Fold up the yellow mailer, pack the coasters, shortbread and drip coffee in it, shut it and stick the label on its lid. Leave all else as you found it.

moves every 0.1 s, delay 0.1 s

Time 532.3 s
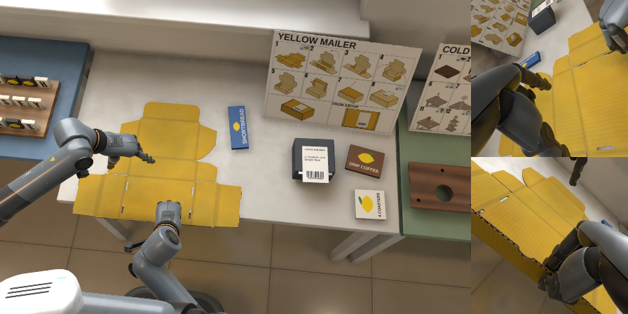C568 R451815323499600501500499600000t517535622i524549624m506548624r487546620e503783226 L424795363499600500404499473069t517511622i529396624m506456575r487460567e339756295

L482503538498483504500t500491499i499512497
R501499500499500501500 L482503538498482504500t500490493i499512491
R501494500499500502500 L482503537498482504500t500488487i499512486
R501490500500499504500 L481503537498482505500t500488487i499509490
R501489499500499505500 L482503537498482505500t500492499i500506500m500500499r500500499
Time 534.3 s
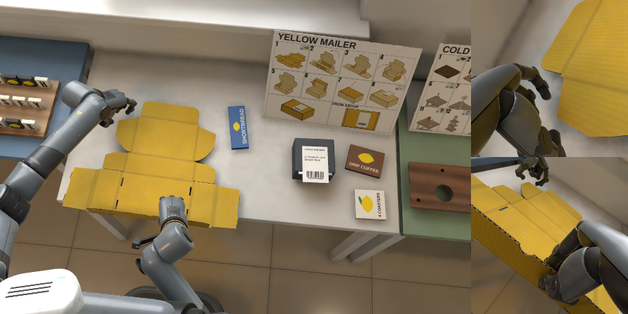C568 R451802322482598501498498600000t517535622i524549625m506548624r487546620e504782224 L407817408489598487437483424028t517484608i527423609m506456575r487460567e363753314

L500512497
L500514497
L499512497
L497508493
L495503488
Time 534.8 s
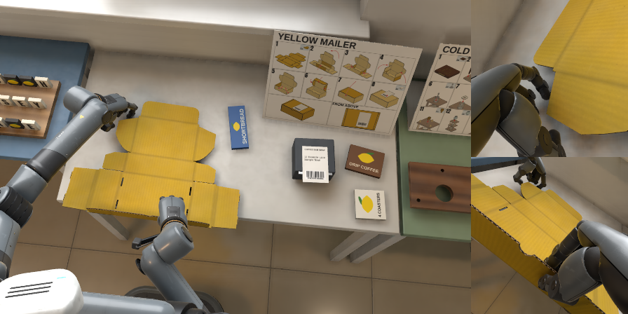C568 R451802322482598501498498600000t517535622i524549624m506548624r487546620e504782224 L407823406489598487437483424028t517484608i527423609m506456575r487460567e363755313

Ri498475486r500499500 L493500486
R500501500 L493499487
R500506500500500498500 L497500491
R499512500500500495500
R499515500500499494500
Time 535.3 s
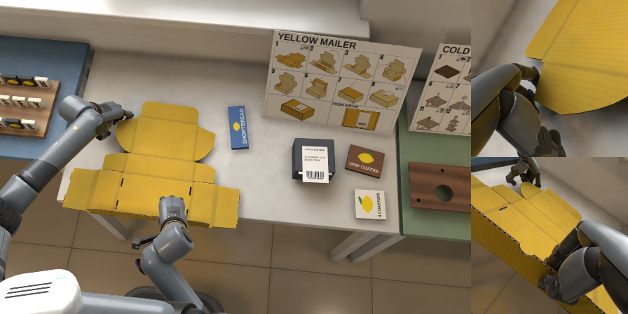C568 R451803322484599501498498600000t517535622i524549624m506548624r487546620e504782224 L404823401489599487437483424028t517484608i527423609m506456575r487460567e357757308

R499515500499499495500
R499515500499500495500
R499514500499500494500
R499514500500500494500
R499513500500500495500
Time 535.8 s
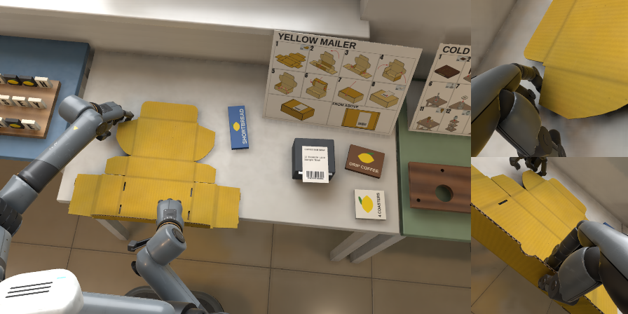C568 R451812322495600500497500600000t517535622i524549624m506548624r487547620e503783225 L404823401489598487437483424028t517484608i527423609m506456575r487460567e357757308

R500508500499500497500
R500503500
hold
R500501500500500500500 L500500500
hold
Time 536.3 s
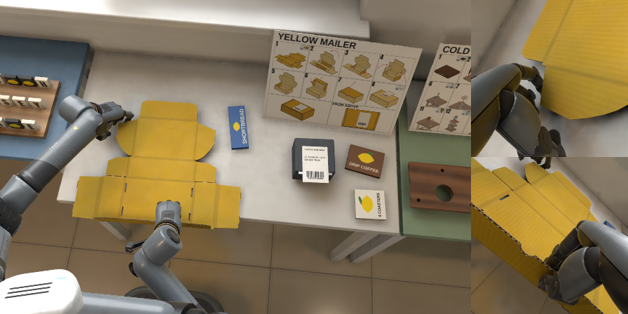C568 R451815323500600500497500600000t517535622i524549624m506548624r487547620e503783226 L404823401489599487437483424028t517484608i527423609m506456575r487460567e357757308

Rt504527489i498480490m500490495
R501502500t501511497i499492497m500496498r500499500
R501503502t500499500i500501500m500501500r500501500
R501503503
R501503503t500499499i500503500m500502499r500503500
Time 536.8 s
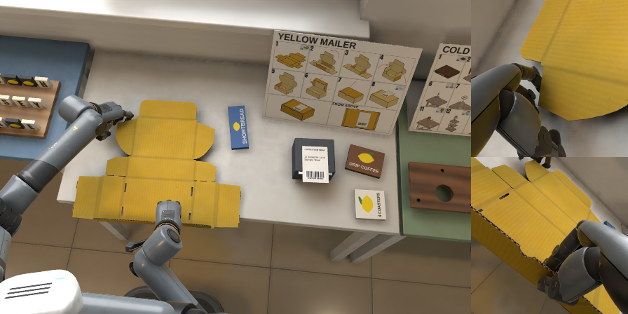C568 R451815323500600500497500600000t517532623i524549624m506548625r487547620e503783226 L404823401489599487437483424028t517484608i527423609m506456575r487460567e357757308

R502503503t500500499i500504500m500503500r500503500
R502503503t500498499i501510500m500507500r499507500
R502503503t500492500i502520500m500516500r499516500
R502503503t501485501i502523500m500520501r498521501
R502503503499498501500t501478501i502520500m500521501r498521501
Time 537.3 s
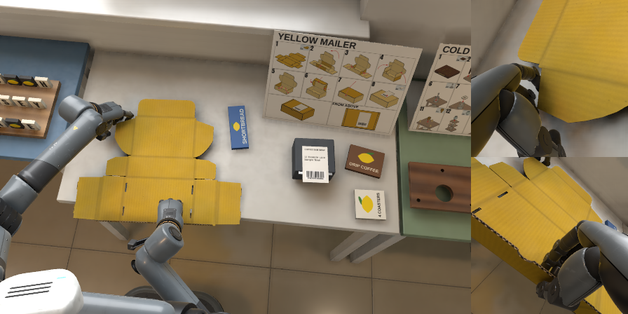C568 R452817324500600500497500600018t516525623i525560624m506559624r486559620e503783227 L404823401489598487437483424028t517484608i527423609m506456575r487460567e357757308

R502503503498497502500t501474499i502519500m500516500r498519500
R503504503498497503500t500478498i501512500m500513500r499512500
R504505502499498503500t500493499r499508500
R504505502499497502500t499505501m500504500
R503505502498497502500t499509501
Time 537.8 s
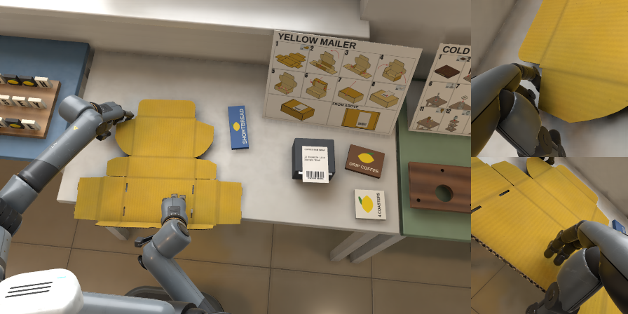C568 R453819326496600497492503600068t517498622i527582625m506582625r484582621e505783228 L404823401489598487437483424028t517484608i527423609m506456575r487460567e357757308

R502507502t499509501
R501509502t500507501 L500498500
R501510501t500506500i500499500r500499500 L502487496499498496500
R501513500t501509500i500495500m500499501r501494500 L504473491499497492500
R501514499t500506500i500496500 L503467487499496492500
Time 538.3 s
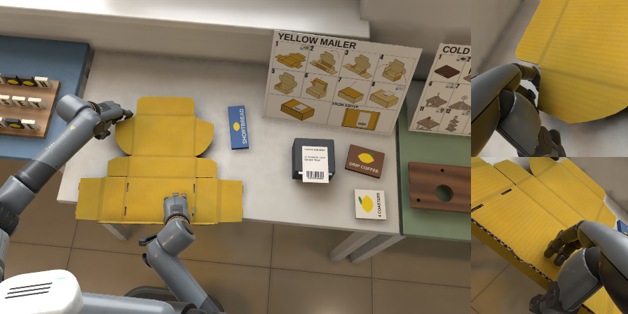C568 R453821327494600497490502599055t517509623i527581624m506579623r484581621e506783229 L404817399495599486439486422028t517484608i527423609m506456575r487460567e354757306

L502468484498495493500
Rt500505500i500494500m500499501r501494500 L501470481498494494500
R501512497t500505500m500499501 L501472478498494494500
Rt500505500i500494500r500495500 L501474475498494495500m500500501e478499481
Rm500498502r500496500 L500476473498494495500
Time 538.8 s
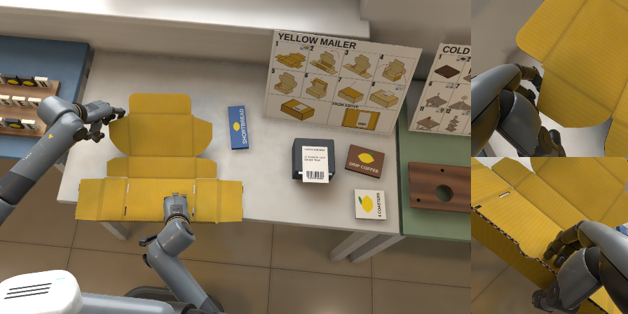C568 R453822328494600499490501600045t517516623i526578624m506576623r485574621e506783229 L405801389507598484446491416028t517484608i527423609m506456574r487460567e345758299

Rr500496500 L500478470498494496500
Rt500501500 L500480468498495496500
Rt501500500r500498500 L501483468498496497500m500501501
Rt500499500 L500487467497496497500i500502499
L499490465
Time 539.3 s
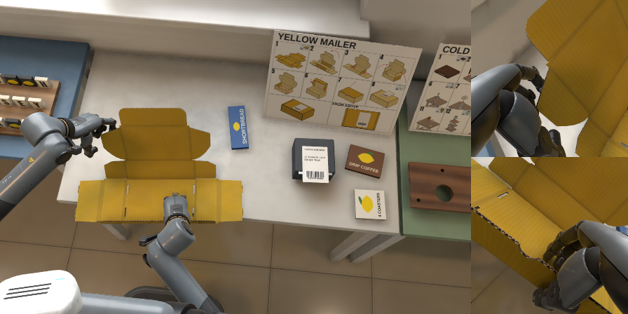C568 R453822328494600499490501599042t517517623i526576624m506575623r485569621e506783229 L404789373516597484455493411028t517484608i527422609m506456575r487460567e334758287

Rt500499500 L498493463498500499500m500500501
Rt500499500 L498498463
L498501464i500502500
L498504465
L498506466
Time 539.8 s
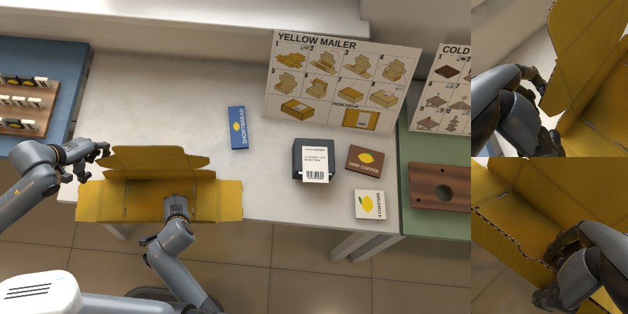C568 R453822328494600499490501599044t517515623i526576624m506574623r485569621e506783229 L403787351518597483456492410028t517484608i527423609m506457575r487460567e326758269

L498509469
L499510473
L499509482
Rt500499500 L500506492
L501497512
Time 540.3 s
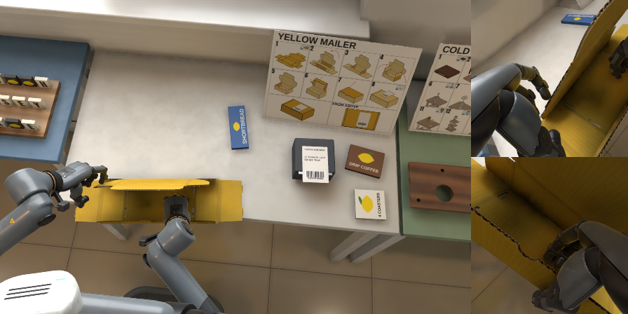C568 R453822328494600499490501599044t517515623i526576624m506575623r485569621e506783229 L402791338518597483456492410027t517484608i527424609m506457575r487460567e323757258

L503489532
Ri500497500 L503489545
L504493549
L504500548i500500501
L503505547501501501500i500499501
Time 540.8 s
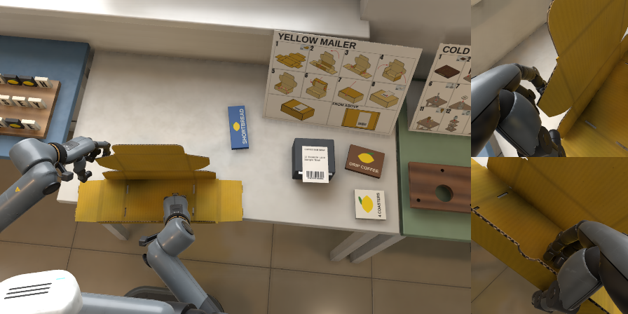C568 R453822328494600499490501599045t516514623i526576625m506574623r485569621e506783229 L403787358518597482456491411027t517484608i527424609m506457575r487460567e327757273

L502511546502502502500
L501514543502503502500i500499500m500499499
L496514534502503502500
L490513526502503502500
Ri500498500 L483512520502503502500
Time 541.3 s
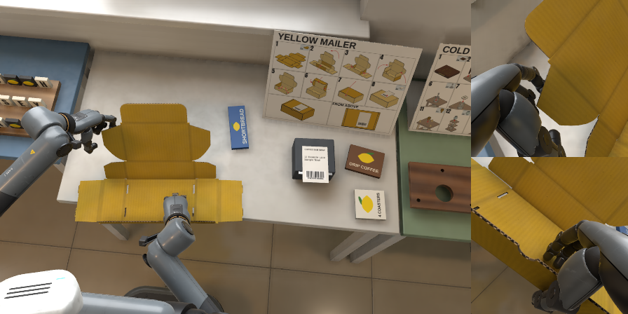C568 R453822328494600499490501599044t516514623i526576625m506574623r485569621e506783229 L403793379514597482452491413028t517484608i527423609m506456575r487460567e335757290

L480511515502502502500
L479508504503500503500
L479504491504497504500
L483501473507493506500
L490500458509490507500
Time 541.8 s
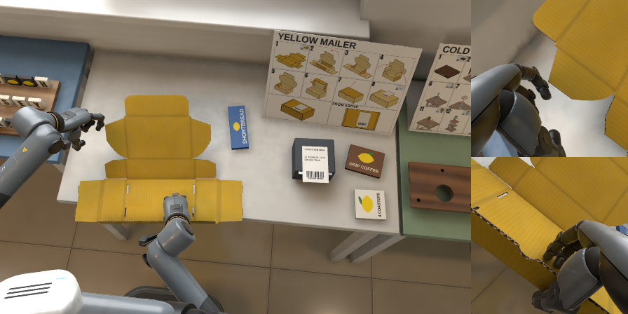C568 R453822328494600499490501599044t517514623i526576625m506574623r485569621e506783229 L392797381508599488453493412028t517484608i527423609m506456574r487460567e333756289

L497500450508491506500
L501502449506493505500
L505507450503495503500
L510511450500497501500
L511512450499498500500
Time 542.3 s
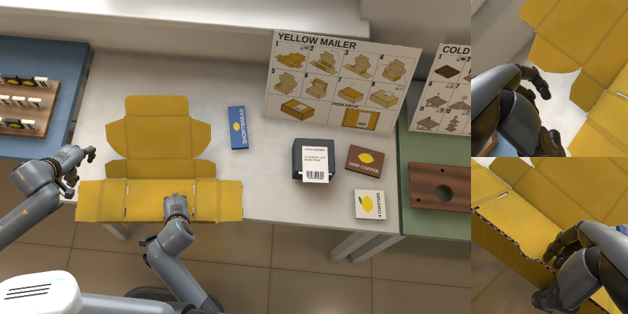C568 R453822328494600499490501599045t517514623i526576625m506574623r485569621e506783229 L390799354500600501466501406028t517484608i527423609m506456574r487460567e325758263

L511511452
L507507469499499500500
hold
hold
hold
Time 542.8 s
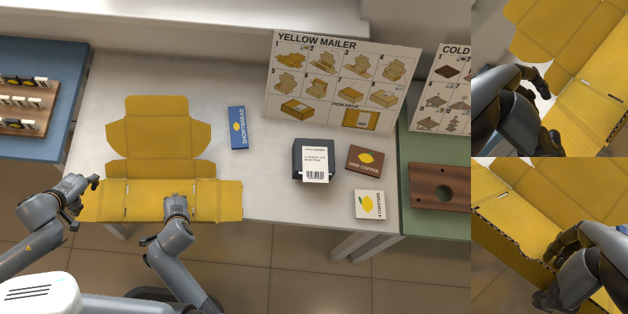C568 R453822328494600499490501599045t517514623i526576625m506575623r485569621e506783229 L394802338500600500469500405028t517484608i527423609m506456574r487460567e325758247

hold
hold
L501501501
hold
L501501501
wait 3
Lt500502503i500497504m500500504
Lt500508511i501489512m500496520r500501511
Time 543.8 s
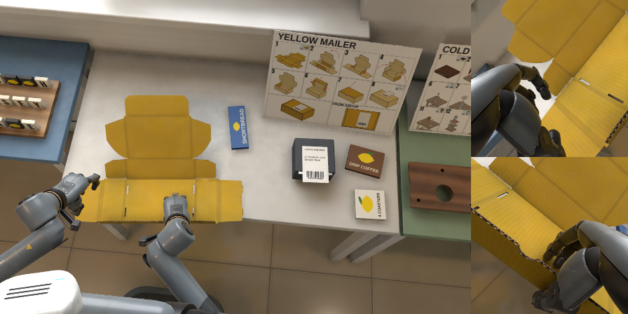C568 R453822328494600499490501600045t517514623i526576625m506574623r485569621e506783229 L394803338500600500469500405028t517484608i527423609m506456575r487460567e325759248

Lt500518515i502479515m500475542r500490538
Lt500524511i502477509m500451544r498462552
Lt500521504i501487503m500443529r495436541
Li501495499m500464509r495443518
Li500497499m500480500r497471502
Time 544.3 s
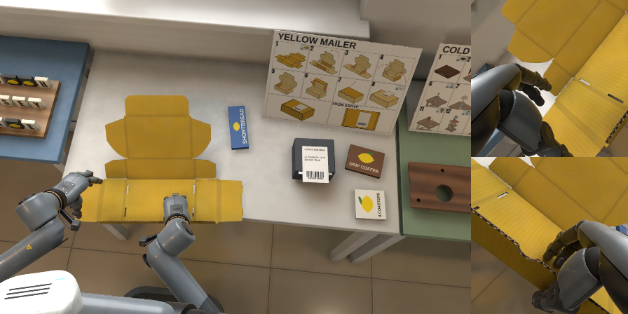C568 R453822328494600499490501600045t517514623i526576625m506574623r485569621e506783229 L394803338500600500469500405093t517510623i529397624m506405625r484415623e325759248

Lr499488498
hold
Lt500494502i500502501m500501500r500499499
R502512496496500501500 L500507492502497500500t500488501i499511501m500508500r501507500
R502512496496500503500 L500515481505493499500t500489501i498516501m500513500r501512500
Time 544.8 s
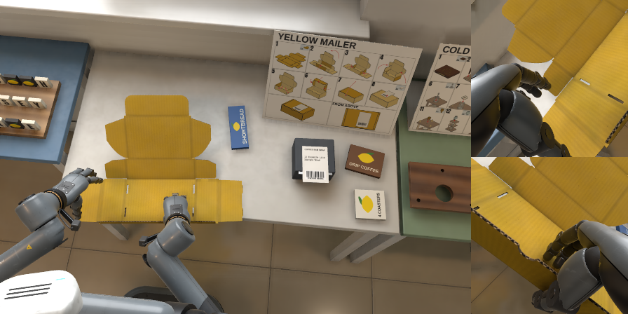C568 R453822328494600499490501599044t517514623i526576625m506574623r485569621e506783229 L394803338500600500469500405096t517510623i529395624m506395624r482395621e325759248

R502512495496500503500 L502517476507490498500t500489500i499513500m500512500r501512500
L505517477507490498500t500489500i499511500m500512500r501512500
Rr500499500 L511514484504494499500t500489500i499506500m500512500r501512500
L518512493501498500500t500495500i499506500m500505500r500505500
R501512497 L521509501t500496500m500505500r500505500
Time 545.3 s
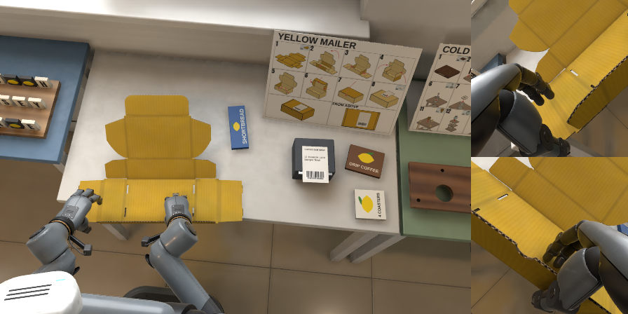C568 R453822328491600499489500599044t517514623i526574625m506575623r485570621e507783228 L398812327502599510483511402060t517491624i527415625m506415624r484415621e335764228

L522507506t500494500i500504500m500501500
L518503516500502500500t499500500i500501500r500501500
L512500528500505500500t500496500i500503500m500502500r500501500
L514499532499507500500t500501500i500499500m500501500
Rt500498500i501507500m500506502r499506500 L520499529498508500500m500501500
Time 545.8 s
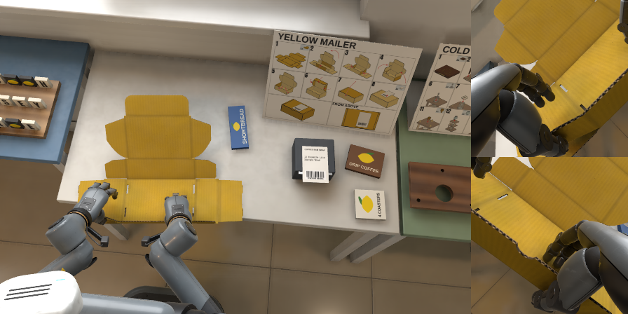C568 R453822328491600499489500599044t517514623i526574625m506574623r485569621e507783228 L407813335502599510479510403056t516490624i527419625m506417624r484417621e340771237

Rt500499500i501506500m500507502r499508500 L528499520498509501500i500499500
Rt500497500i501509500m500511502r499516500 L533500510497511501500t501498500e509507535
Ri501508500m500511502r499516500 L535502501496512501500e507505530
Rm500511503r499515500 L532504493496513501500e507503521
Ri500505500m500511503r499512500 L525506488496511501500t501498500
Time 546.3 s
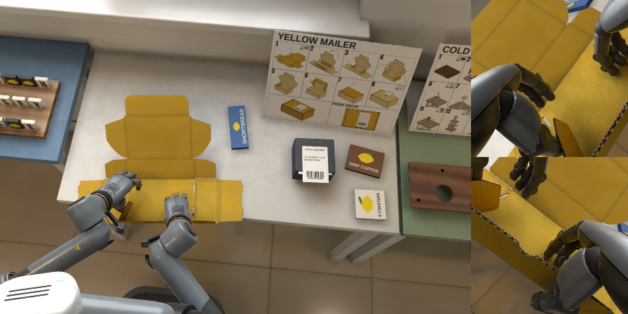C568 R454822327491600498490501599052t517512623i527582624m506578622r484581620e507783228 L423813341501600504459504409056t516490623i527418625m506417624r484417621e344775257

Rm500512504 L518506487497508501500
Rm500513504 L508503494499503500500
Rm500514504r500502501 L496499504501497500500t501499500
Ri500498500m500515504r500500501 L482497512502491499500
Ri500497500m500516504r500499501 L470496517503487498500t501500500
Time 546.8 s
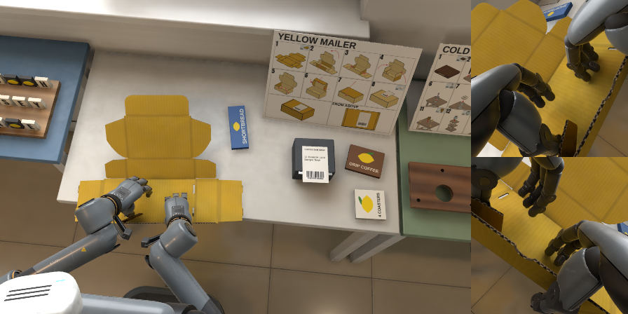C568 R454822327491600499490500599055t517511623i527586624m506578622r484589620e507782228 L427814338500600502453502412054t517488623i527418625m506417624r484417621e345776259

Rm500517505r500497501 L461496516502486496500
Rm500518505r500496501 L456496511499487493500t500501500
Rm500519505r500495501 L454495509497489490500
Ri500499500m500520504r501495501 L453496510495491488500
Rt500501501m500521504r500495500 L459502518493494488500
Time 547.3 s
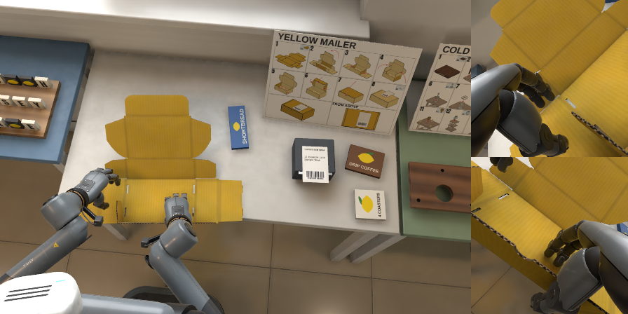C568 R454822327491600499490500599053t517511623i527583624m506578624r484586621e507782228 L405811344513599503476506403054t517488623i527418625m506417624r484417621e338771249

Rm500522503 L466509529493497490500
Rm500522503r500496500 L475514536493498493500
Rm500523503r500499500 L484517536494498495500
Rt500500499m500524503r500501500 L499514526497499497500
L515508512
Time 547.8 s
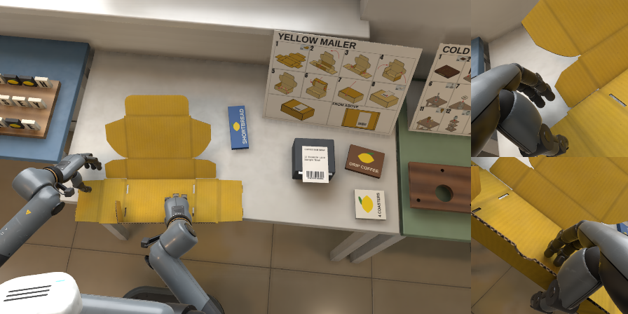C568 R454821327491600499490500600053t517511624i527582624m506579624r484581622e507782228 L391816358529595492482497402054t517488623i527418625m506417624r484417621e331765257

Rm500525503 L520499498501502501500
L517490486503504502500
Rm500525502 L519486478505507505500
L520485476506509510500
Rm500525502 L526488481505507511500
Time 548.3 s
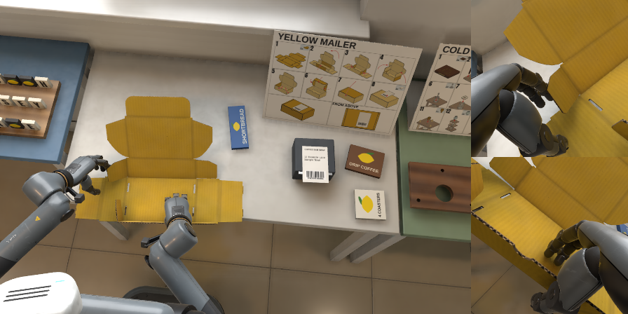C568 R454821327491600499490500600054t517511623i527582624m506580624r484582621e507782228 L400812353523597496475502403055t517488623i527417625m506417624r484417621e333767256

Rm500525502 L532494488503504510500
L535500497502500507500e520515513
L533506504500496503500e524516514
L527511509499496501500e524514513
L520514511499497500500e519511511
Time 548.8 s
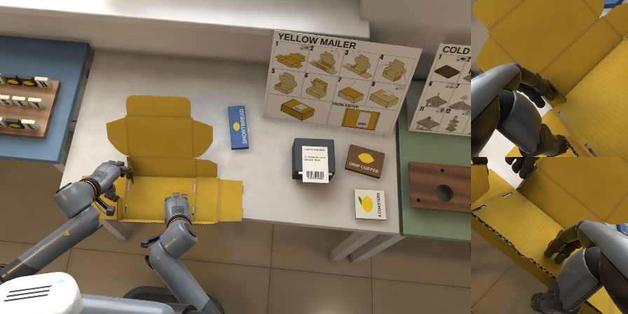C568 R454821327491600499490500600056t517511623i527582624m506584624r484582621e507782228 L416810349510599500473503404054t517488623i527418625m506417624r484417621e341773259

Rm500521502 L508508507
L496499500500501500500
L481492495500504500500
Rm500520502 L467489493500506499500i500499501
Rm500519503 L461488488500504500500
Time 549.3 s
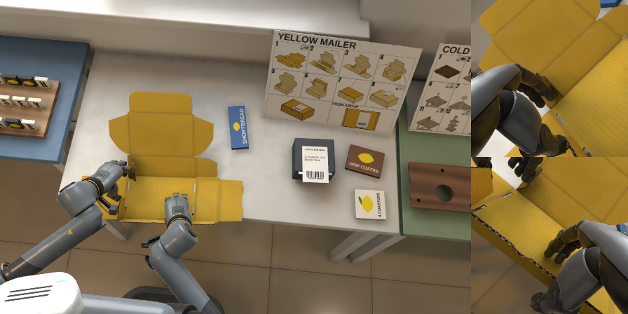C568 R454822327491600499490500600056t517511623i527582624m506584624r484582621e507782227 L414810349510599500472503404054t517488623i527418625m506417624r484417621e342774261

L464489482499500503500
L470487473499496506500i500500499
Rm500518503 L474485466500494508500
L483489474500495507500
Rm500518503 L493496491499497504500
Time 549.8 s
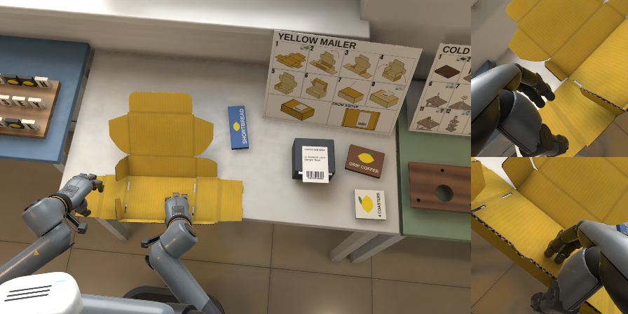C568 R454821327491600499490500600055t517511623i527582624m506584624r484582621e507782228 L396803334502600501475501403055t517489623i527417624m506417624r484417621e329763245

Rm500517503
hold
Rm500517503
hold
hold
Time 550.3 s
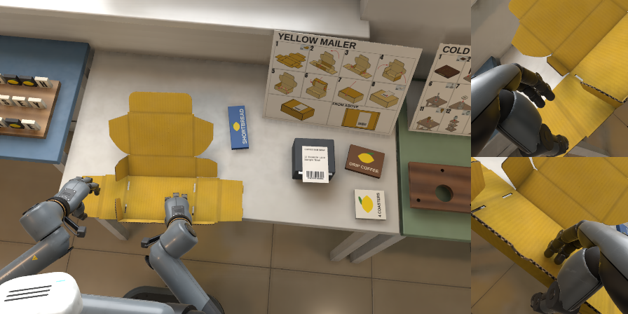C568 R454821327491600499490500600055t517511623i527582624m506583624r484582621e507782228 L395802333500600500477500403055t517489623i527417624m506417624r484417621e329762243

Rt500500501 L500502503
Rm500517503
hold
hold
hold
Rm500516503 Le492492506
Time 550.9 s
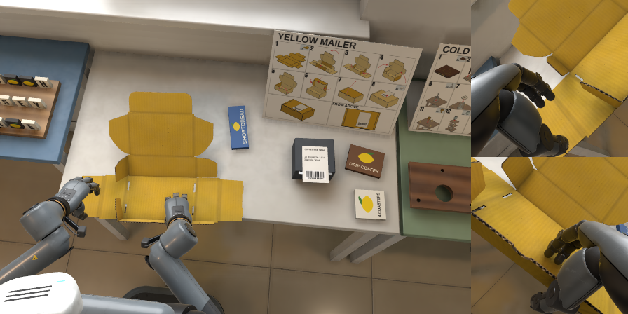C568 R454821327491600499490500600056t517510624i527582624m506583624r484582621e507782228 L395802333500600500477500403055t517489623i527417624m506417624r484417621e329762243

Le484483513
Le481479516
Rt501501499 Le482479517
L500502502t500498500i500502500m500502500r500502500e484479516
Rt501501499 L496505500505498499500t500496500i499505500m500505500r500505500e491486496
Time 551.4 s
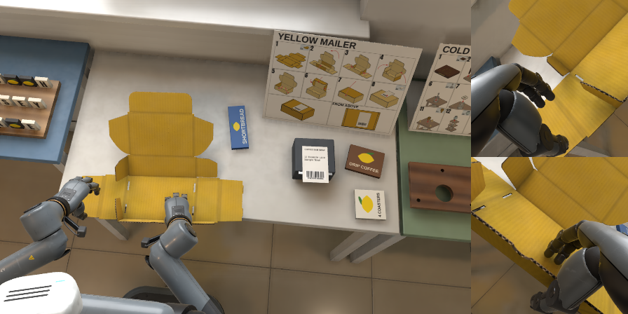C568 R454821327491600499490500600056t517511624i527582624m506583624r484582621e507782228 L395802333500600501477501403055t517489623i527417624m506417624r484417621e321754250

L491509498512496498500
L489511496515495497500t500492500i500504500m500502500
Rt499500500 L489512496517495497500t499500500i500501500m500501500
L490512496517495498500t500494500i500504500m500502500
L489512496517495498500t500502500i500500501m500501500
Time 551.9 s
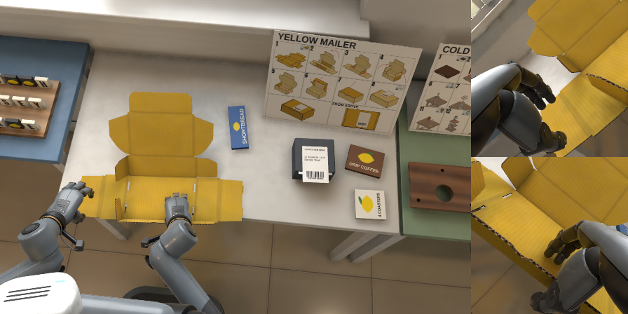C568 R454821327491600499490500600054t517512623i527582624m506583624r484582621e507782228 L391806333503597522484522404044t517482623i526422624m506421625r485422621e322752235

L489513497517495498500e536511449
Rt500499501 L489513496516494498500i500499500e541511454
L489516496515494498500e539509464
L490520496513495498500e522504482
Rt500501500 L493527497508497499500e502503501
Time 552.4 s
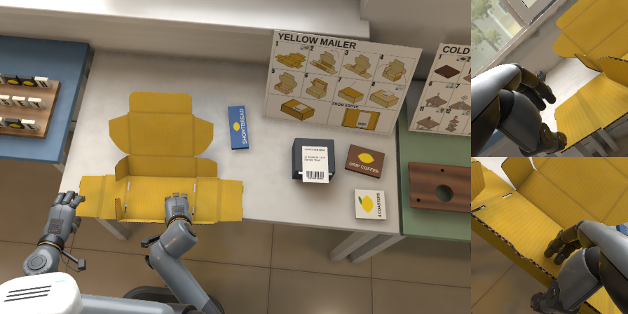C568 R454821327491600499490500600056t517510624i527582624m506583625r484582621e507782228 L385811331502585552495552415045t517484623i526423625m506422625r485422621e341757211

L496533500e492505513
L498527507e495508516
L500512515e502510512
L501503520e506512509
L501500521e508513508
